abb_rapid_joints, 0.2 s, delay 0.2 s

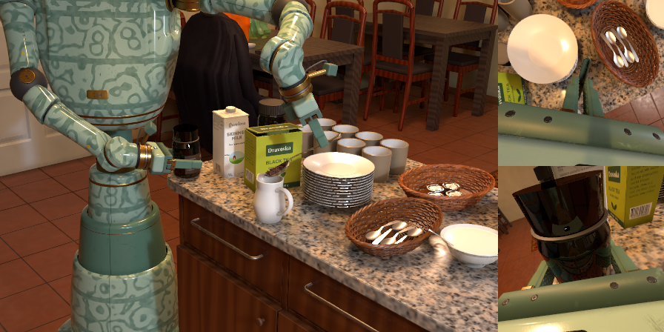R joints 43 -11 -105 51 -29 44 -136, 205 268 944, -42 89 -18, 91 42 0, 72. L joints 79 65 -88 72 99 -113 -35, 443 595 1092, -15 45 -88, 98 16 -8, 9. Torso joints 486. Camera 1774 534 1533, -93 -7 -36, -8 100 2
T_ROB_R: MoveAbsJ [43.1,-11.4,-104.6,51.1,-29.4,44.4,-135.5], vmax, fine, tool0;
T_ROB_R: g_MoveTo 72.3;
T_ROB_L: MoveAbsJ [78.9,64.5,-87.9,72.2,99.0,-112.5,-35.0], vmax, fine, tool0;
T_ROB_L: g_MoveTo 9.0;
Set_torso [485.9];

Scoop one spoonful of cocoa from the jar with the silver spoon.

T_ROB_R: MoveAbsJ [42.4,-12.1,-104.6,49.0,-29.7,45.5,-136.6], vmax, fine, tool0;
T_ROB_R: g_MoveTo 62.8;
T_ROB_L: MoveAbsJ [79.9,67.9,-92.3,89.1,83.5,-109.6,-30.4], vmax, fine, tool0;
T_ROB_L: g_MoveTo 0.4;
